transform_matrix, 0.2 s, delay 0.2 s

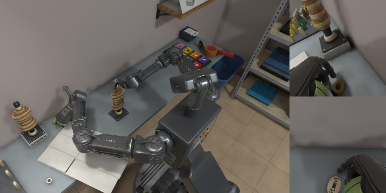R 573 -39 31, 18 32 -93, 86 -51 0, 41, tips 15 8 124, 15 86 126, 7 43 74, -10 40 66, -22 39 59. L 624 342 26, 25 0 -97, 0 -100 0, 25, tips 16 -19 106, 16 -75 107, 6 -44 75, -10 -40 66, -22 -39 60. Base. Camera -205 618 1123, 42 -52 -74, -73 -68 6
right matrix: 0.473 0.862 0.184 0.573 0.802 -0.508 0.316 -0.039 0.366 -0.002 -0.931 0.031; gripper: 0.041; thumb: 0.015 0.008 0.124; index: 0.015 0.086 0.126; middle: 0.007 0.043 0.074; ring: -0.010 0.040 0.066; little: -0.022 0.039 0.059
left matrix: 0.967 -0.003 0.255 0.624 -0.002 -1.000 -0.004 0.342 0.255 0.004 -0.967 0.026; gripper: 0.025; thumb: 0.016 -0.019 0.106; index: 0.016 -0.075 0.107; middle: 0.006 -0.044 0.075; ring: -0.010 -0.040 0.066; little: -0.022 -0.039 0.060
base: 0.000 0.000 0.000

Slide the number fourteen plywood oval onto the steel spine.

right matrix: 0.479 0.859 0.182 0.577 0.795 -0.512 0.326 -0.040 0.373 -0.011 -0.928 0.013; gripper: 0.024; thumb: 0.015 0.020 0.124; index: 0.015 0.075 0.126; little: -0.022 0.039 0.060
left matrix: 0.967 -0.004 0.255 0.624 -0.003 -1.000 -0.004 0.342 0.255 0.004 -0.967 0.026; thumb: 0.016 -0.019 0.107; index: 0.017 -0.076 0.107; middle: 0.005 -0.044 0.075; ring: -0.010 -0.041 0.066; little: -0.021 -0.039 0.060
